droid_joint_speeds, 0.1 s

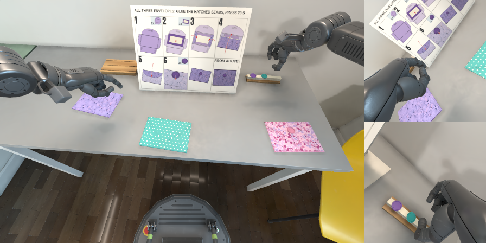R joints 107 50 -108 68 87 -43 19, 685 -372 86, 3 -1 -100, 100 6 3, 22, tips 17 21 106, 17 72 107, 6 44 74, -10 41 66, -22 39 59. L joints 120 75 -112 124 77 -46 24, 471 252 122, 8 -4 -100, -86 51 -9, 0, tips 32 -78 95, 28 -109 121, 6 -40 64, -10 -37 59, -22 -37 55. Torso joints 185. Base. Head 0 49. Camera 148 1 492, 53 0 -85, 0 -100 0

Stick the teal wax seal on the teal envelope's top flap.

[-0.25, 0.00, 0.02, -0.08, -0.05, 0.22, -0.04, 0.77, 0.000, 0.000, 0.000, 0.000, 0.000, 0.000, 0.000, 0.000, 0.000, 0.000, 0.000, 0.000, 0.000, 0.000, 0.000, 0.00, -0.01, 0.00, 0.00, 0.00, 0.00, 0.00, 1.00, 0.000, 0.000, 0.000, 0.000, 0.000, 0.000, 0.000, 0.000, 0.000, 0.000, 0.000, 0.000, 0.000, 0.000, 0.000, 0.000, 0.000, 0.000, 0.00, 0.00, 0.00]
